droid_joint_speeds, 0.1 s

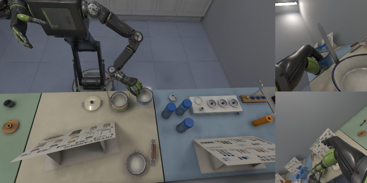R joints 108 32 -67 134 -128 88 -12, 409 22 1333, 44 87 -23, 85 -49 -18, 96, tips 15 -12 123, 21 106 124, 4 106 125, -13 107 122, -28 104 102. L joints 34 60 -59 103 157 90 -67, 528 480 960, 54 51 -67, -30 -62 -72, 9, tips 15 -29 124, 21 -53 126, 4 -52 124, -12 -49 122, -27 -70 109. Torso joints 464. Base. Camera 948 403 1764, -48 9 -87, 6 100 7

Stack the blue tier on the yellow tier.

[0.00, 0.00, 0.00, 0.00, 0.00, 0.00, 0.00, 0.00, 0.000, 0.000, 0.000, 0.000, 0.000, 0.000, 0.000, 0.000, 0.000, 0.000, 0.000, 0.000, 0.000, 0.000, 0.000, 0.00, 0.00, 0.00, 0.00, 0.00, 0.00, 0.00, 1.00, 0.000, 0.000, 0.000, 0.000, 0.000, 0.000, 0.000, 0.000, 0.000, 0.000, 0.000, 0.000, 0.000, 0.000, 0.000, 0.000, 0.000, 0.000, 0.00]
